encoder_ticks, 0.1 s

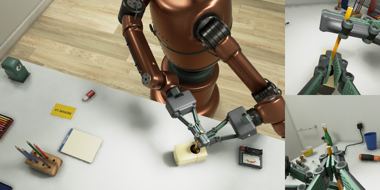R joints 125 -15 -82 46 -109 -9 36, 394 638 191, -1 100 0, 100 1 0, 0. L joints -19 41 80 111 -80 80 -34, 376 621 121, 90 -11 -43, -13 -99 0, 6. Torso joints 177. Camera 699 876 993, -20 -51 -84, -91 41 -2
3474,1872,1117,2570,804,1947,2460,0,1833,2513,2954,3315,1141,2961,1660,6,177

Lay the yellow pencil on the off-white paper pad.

3481,1871,1111,2567,802,1946,2468,20,1832,2513,2954,3315,1140,2961,1662,0,177
